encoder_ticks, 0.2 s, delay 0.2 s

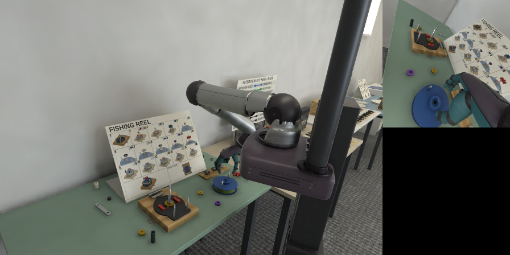R joints 16 91 -53 115 -62 -94 13, 272 -233 102, 0 0 -100, 89 45 0, 56, tips 15 11 125, 24 82 125, 6 83 125, -10 40 66, -21 39 60. Torso joints 939. Base. Camera 17 857 732, 36 -86 -35, -91 -41 6
2236,3086,1446,3360,1348,983,2198,56,15,11,125,24,82,125,6,83,125,-10,40,66,-21,39,60,939,0,0,2048

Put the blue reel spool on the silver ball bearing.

2245,3116,1478,3334,1380,1004,2184,56,15,12,124,23,82,125,7,82,125,-10,40,67,-21,39,60,939,0,0,2048
